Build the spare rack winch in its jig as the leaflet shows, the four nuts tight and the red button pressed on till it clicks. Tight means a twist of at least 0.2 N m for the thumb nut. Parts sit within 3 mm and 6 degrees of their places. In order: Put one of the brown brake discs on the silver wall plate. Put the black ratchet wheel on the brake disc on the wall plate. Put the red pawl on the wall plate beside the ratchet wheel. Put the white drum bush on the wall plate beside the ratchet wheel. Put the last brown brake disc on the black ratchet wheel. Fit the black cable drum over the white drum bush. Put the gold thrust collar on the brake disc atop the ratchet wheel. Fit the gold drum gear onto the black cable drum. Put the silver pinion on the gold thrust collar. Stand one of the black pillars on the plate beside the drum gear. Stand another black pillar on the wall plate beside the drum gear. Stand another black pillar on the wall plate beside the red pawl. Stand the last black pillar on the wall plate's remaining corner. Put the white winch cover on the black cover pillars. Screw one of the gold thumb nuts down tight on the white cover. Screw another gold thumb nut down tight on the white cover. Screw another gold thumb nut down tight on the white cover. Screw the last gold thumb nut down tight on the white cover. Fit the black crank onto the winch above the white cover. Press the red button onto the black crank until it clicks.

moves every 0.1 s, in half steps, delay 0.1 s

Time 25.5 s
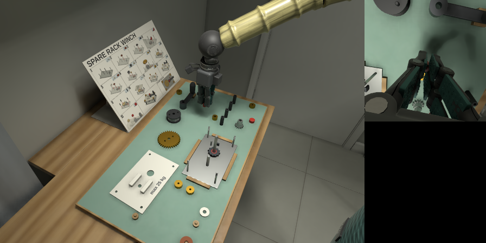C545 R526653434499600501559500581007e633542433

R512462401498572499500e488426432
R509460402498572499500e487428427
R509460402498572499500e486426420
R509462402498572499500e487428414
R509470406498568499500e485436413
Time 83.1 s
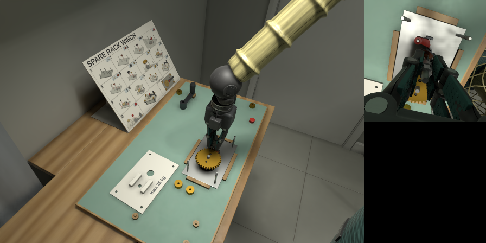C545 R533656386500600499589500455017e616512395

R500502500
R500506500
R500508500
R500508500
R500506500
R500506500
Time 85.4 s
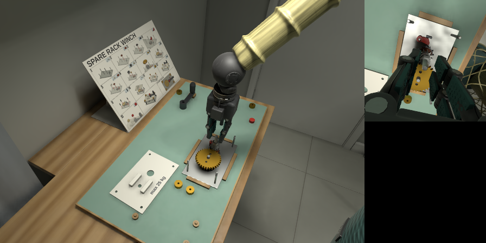C545 R533644387500600500590501457029e624509395

R525510584499428497500e553556594
R525522584498426499500e551562591
R523526579500426500500e547564583
R523530579503426499504e544566575
R523532579503430499500e542564565
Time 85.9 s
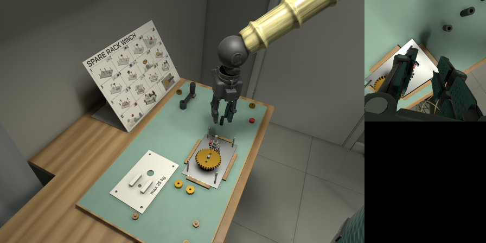C545 R539645408500600499598500522036e640524419

R521532570500438500500e538558555
R514530545500456500500e521540537
R506526522502476501500e505522519
R501516507e499510508
hold
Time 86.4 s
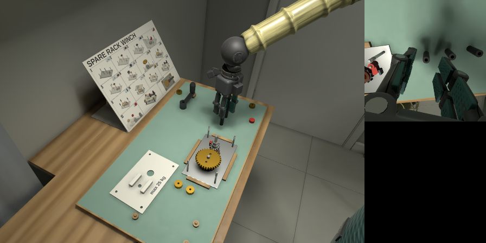C545 R543653423500600499577501564040e647537432

hold
hold
hold
hold
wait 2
R498514499500500500487
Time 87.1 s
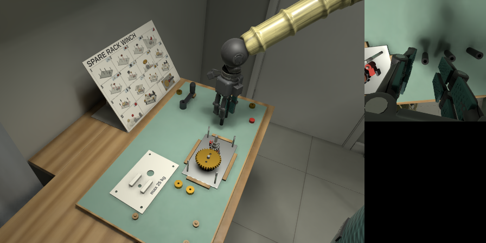C545 R543654424500600500576500565040e647538432

R498528499500500500485
R498536499
R500536500
R501528498e491512507
R501518498e495510507
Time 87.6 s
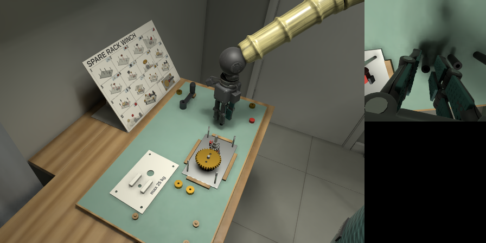C545 R543662424500600500576500565025e644539433

R500508500e497504503
hold
R500498500
R500498500500500500475
hold
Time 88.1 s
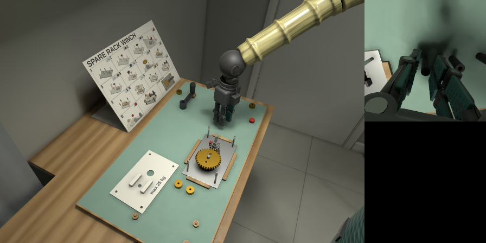C545 R543664424500600500576500565025e643541434

hold
hold
hold
hold
R500476500
R499452497e519484491
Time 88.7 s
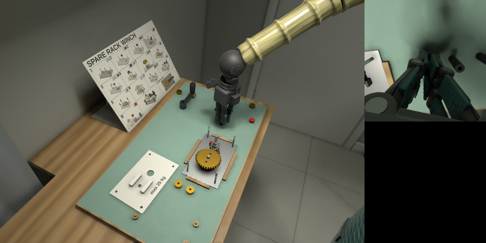C545 R543664424500600500576500565007e643541434

R498428488500496500500e525478487
R495418476500490500500e526472480
R490428448501476498500e509476480
R484448419501464498500e490480483
R481460405501458498500e481482483
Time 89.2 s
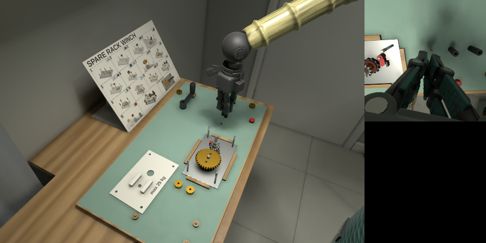C545 R542647420499600500572500570007e648534430

R482464403498456499500e478484484
R483470402498454499500e473488486
R482480399498452499500e465492490
R480492398498452499500e456496490
R480502398497452501500e449498487
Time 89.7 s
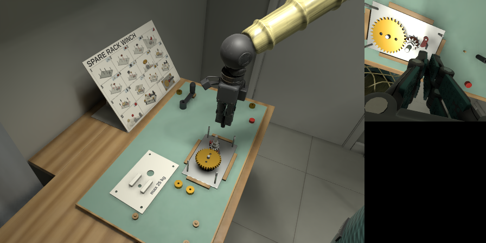C545 R537637391500600501533499595007e641530425

R480512398497452501500e443502487
R481522401498454499500e436506488
R483530408498458499500e431510488
R485536418497462501500e434512487
R490536441497474501500e449514492
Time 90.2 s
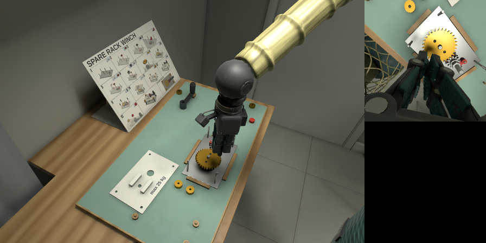C545 R533641364501600501489499599007e624530420

R495530470499486502500e468512498
R498518488
hold
hold
hold
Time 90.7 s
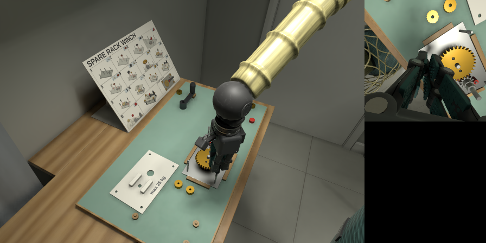C545 R531647356499600500476500597007e616532419

R500502500
R499504502498500499500
R499506502
R499508502
R500508500
R501508498
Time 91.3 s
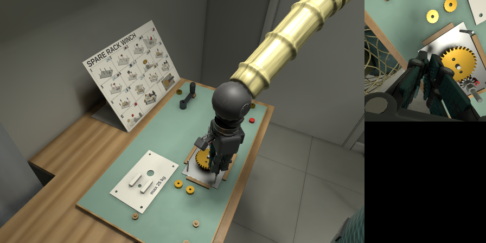C545 R531648356500600499476501597007e616533419

R500506500
hold
hold
hold
R501520498
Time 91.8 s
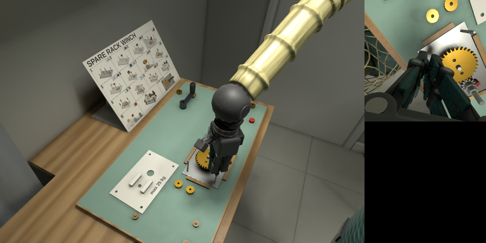C545 R531649356500600499476501597006e615533419

R501540498
R498550499e474520504
R498548499e474522506
R500536500
R501524498
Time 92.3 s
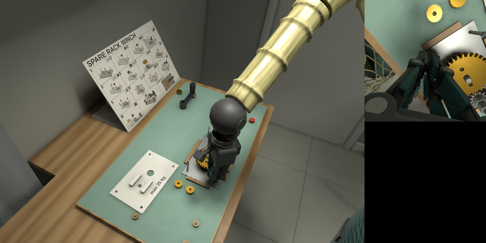C545 R531660356500600499476501597006e610537420

hold
R500502500
hold
hold
R500500500500500500512
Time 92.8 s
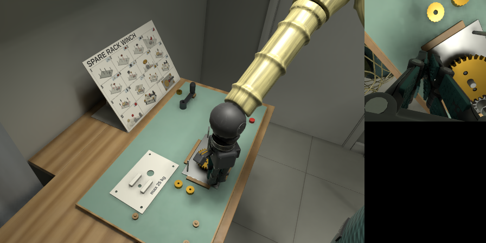C545 R531662356500600499476501597006e608537420

hold
hold
hold
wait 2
R500478500
R500452500
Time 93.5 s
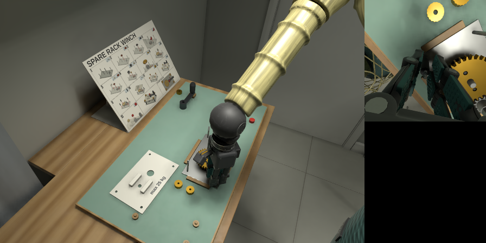C545 R531662356500600499476501597019e608538420

R502432510502504501500e543478501
R506424526503510499506e556478506
R513436556501522498500e570482514
R520456580498532499507e576490519
R523476594498536499500e575498523
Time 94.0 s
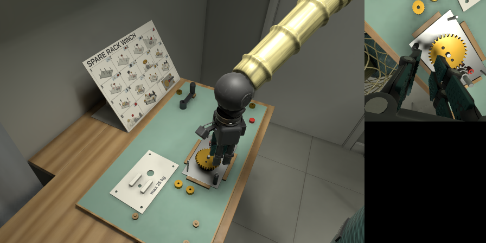C545 R533645365500600500488500599028e621532421

R521486598500538500505e569504523
R521494598503538499500e560506521
R522500601503538499503e556508517
R521506598501536498500e549510517
R521510598501538498500e545512517
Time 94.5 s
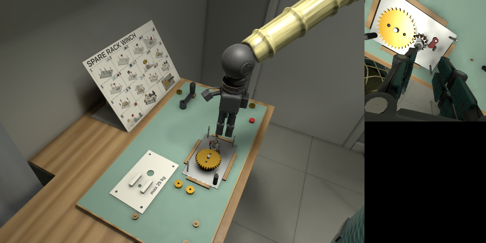C545 R539642393500600500524501597037e640533428

R521516598503538499500e541512515
R522520596503536499500e535514515
R522524596502536501500e531514513
R520524596502536501503e527516514
R521524589503534499500e521516513
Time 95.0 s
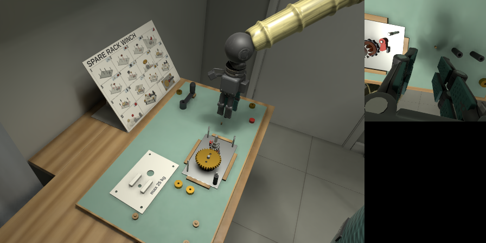C545 R545647420500600499556501583037e652538433

R518526579503532499500e517516511
R512526553502522501500e505512509
R506526526500510500500e498508506
R502516512503504499500e495504502
Re497502501
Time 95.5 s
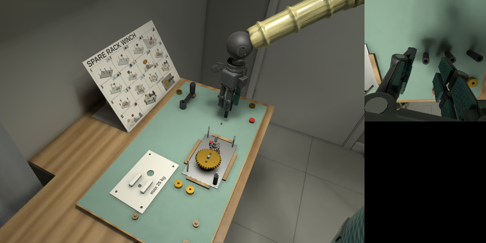C545 R548654435500600499572501569040e655542436

R501500498500500500500
hold
R498502499500500500487
R499512497
R499526497500500500485
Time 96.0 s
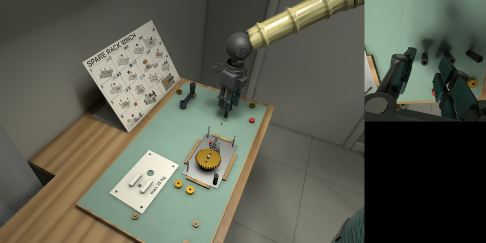C545 R548655435500600500572500569037e655543436

R499534497
R498534499
R501526498
R501516498
hold
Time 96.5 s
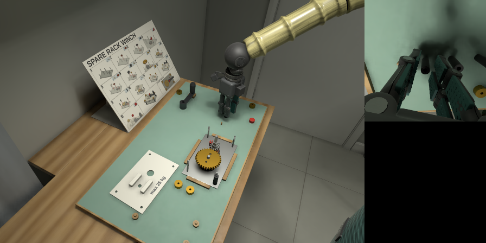C545 R548663435500600499572500569025e652545437

hold
R498500499500500500475
hold
hold
hold
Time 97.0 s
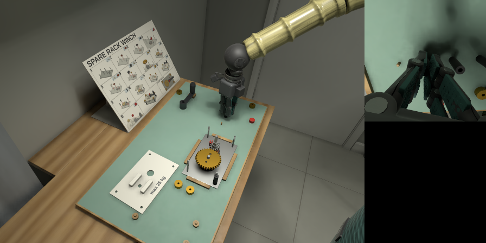C545 R548664435500600499572500569007e651545438

hold
hold
R500478500e510494498
R499452497e518486493
R496430490500502500500e518476484
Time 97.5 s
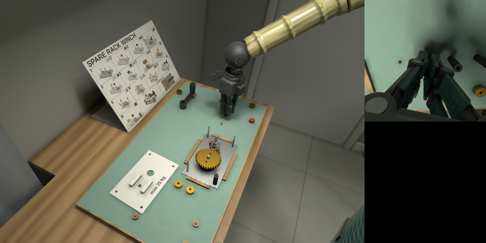C545 R548660435500600500572500569007e652544437

R487422479501504498500e509468478
R470438453501508498500e483464473
R457462427500512500500e457462469
R451474416500514500500e445462466
R451474416500516500500e443466465
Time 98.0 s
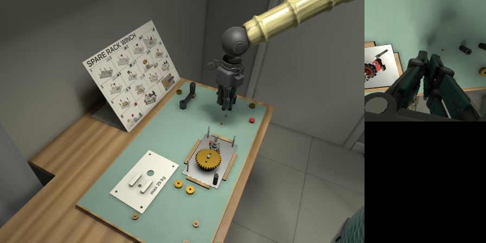C545 R541645423500600500577500563007e650535431

R451474416499516502500e444466463
R451474416497516501500e445468461
R452474414498514499500e444470459
R450480414500514500500e443472456
R450488414499516502500e437474454
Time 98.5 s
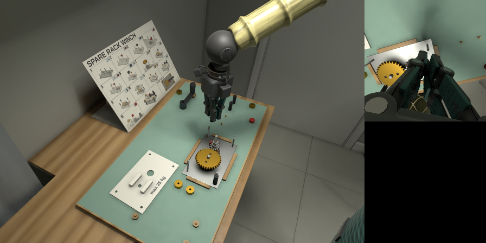C545 R528638399501600500586499551007e634526419

R450498414499516502500e435480453
R451512416499516502500e429486452
R451526416497514501500e426492454
R455530422497512501500e427498456
R461532433499512502500e437502460
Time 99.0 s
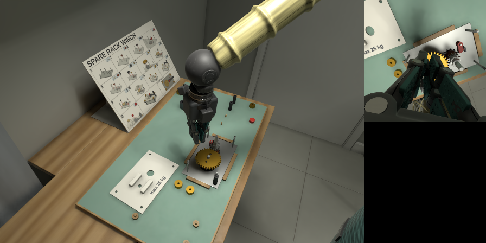C545 R515641375501600500592500538007e614520405

R474528454499510502500e453504472
R487526475e469506485
R495516491e486506496
R498506499500500500500e496502500
R500498500e499500502
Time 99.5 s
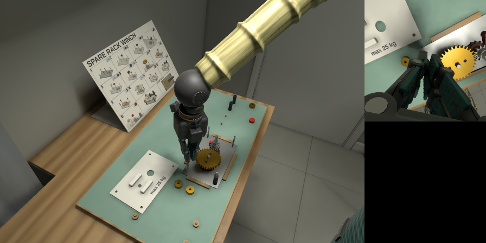C545 R510647367500600500594500533007e603521398

hold
R500500500
R502504501
R502508501
R500512500499500502500
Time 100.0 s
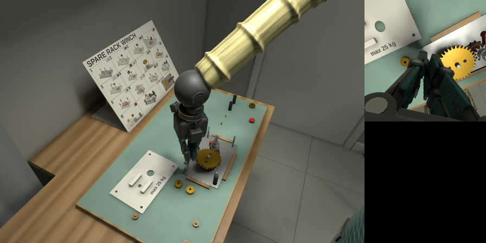C545 R510648367500600500594500533007e602521398

R500510500
R500506500
hold
hold
hold
hold
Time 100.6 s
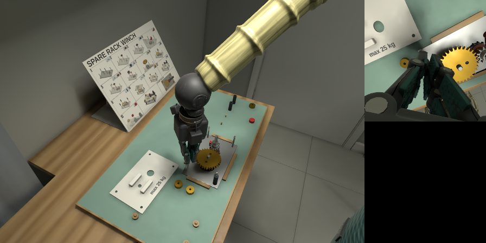C545 R510650367499600499594501533006e602522399

hold
R502500501
hold
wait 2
R500518500
R500540500
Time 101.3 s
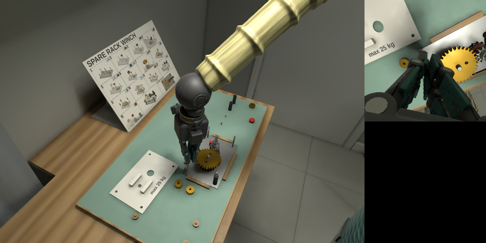C545 R510650367499600499594501533006e602522399

R500552500e472520504
R500548500e474522504
R500536500e480516500
R500522500e487510499
R501510498e494504500
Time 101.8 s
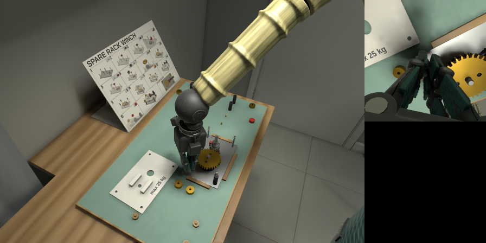C545 R510662367500600499594501533006e596526399

hold
R500500500
hold
R500500500500500500512
hold
hold
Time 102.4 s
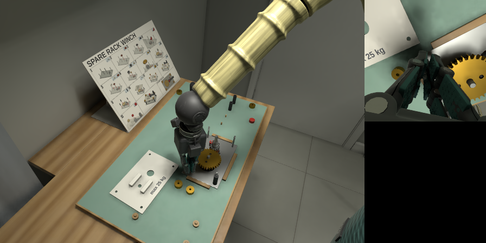C545 R510663367499600499594501533007e595527399

hold
hold
hold
R500474500
R503446503501500498503
R513428516501502498500e549474508
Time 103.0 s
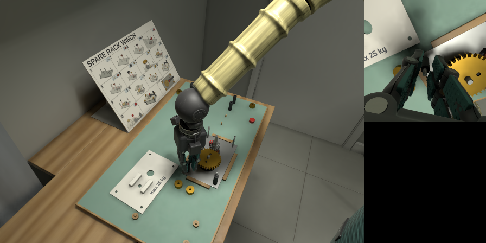C545 R510659367500600499594501533019e596525399

R521424533500506500504e564474518
R535438561500510500500e575480528
R547460583500512500504e577488533
R552478594501514498500e576496536
R553488596501514498503e571502537
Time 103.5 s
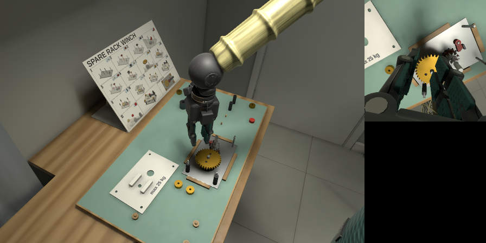C545 R518644380499600500596501526030e614519404

R553498594501514498500e566506534
R553504594501514498500e562508533
R554512597501516498500e558510533
R554518597500516500504e554512532
R553520594502514501500e553516529
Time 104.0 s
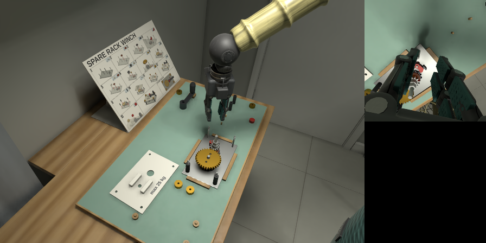C545 R533644409500600499599500511035e633522415

R552518592503514499500e549518527
R554518592501514498500e547520527
R553520594501514498503e546520526
R551520591503514499500e542520524
R546520582503512499500e536520522
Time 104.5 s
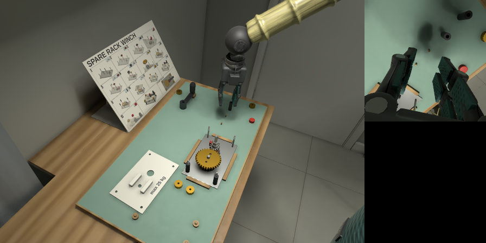C545 R547649433500600499600500499040e648527423

R532522557503508499500
R517524531503506499500
R506516511
R502504501500500500500
hold
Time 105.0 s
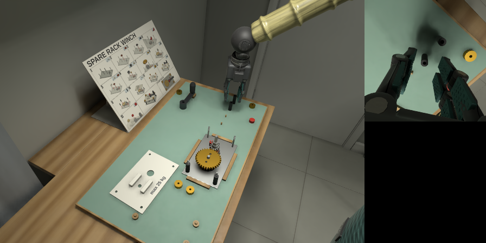C545 R554655447500600500600500491040e653531428

hold
R497514497500500500488
R498528495500500500485
R500536496e485510509
R501534498e487512510
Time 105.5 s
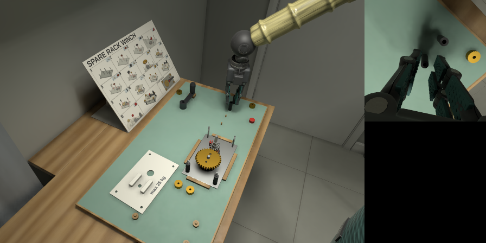C545 R554657446500600499600500491024e651532428

R500524500e491510507
R501516498e492506503
Re496502500
hold
R498500499502500501475
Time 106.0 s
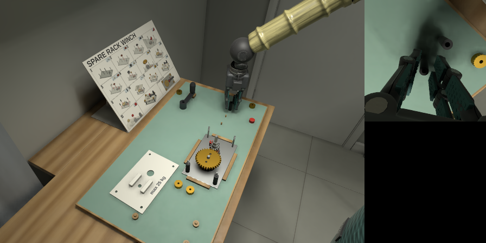C545 R554664446500600499600500492025e649534430

R498500499
hold
hold
hold
hold
R501474498e512494497
